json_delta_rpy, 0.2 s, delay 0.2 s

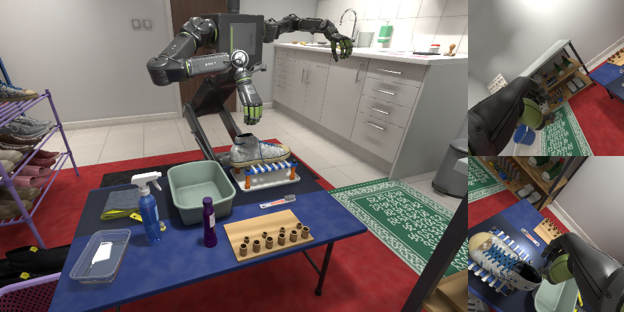R 436 -219 315, -18 5 -98, 97 -15 -18, 20, tips 15 29 124, 21 64 125, 4 65 125, -13 65 122, -27 67 110. L 394 413 500, 36 -14 -92, -85 35 -39, 30, tips 15 -24 124, 21 -69 126, 4 -70 125, -13 -71 121, -27 -72 110. Base. Camera 1112 -828 631, -70 54 -47, 61 79 0

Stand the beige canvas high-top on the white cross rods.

{"right": {"position": {"x": -0.4, "y": 0.0, "z": 0.1}}}
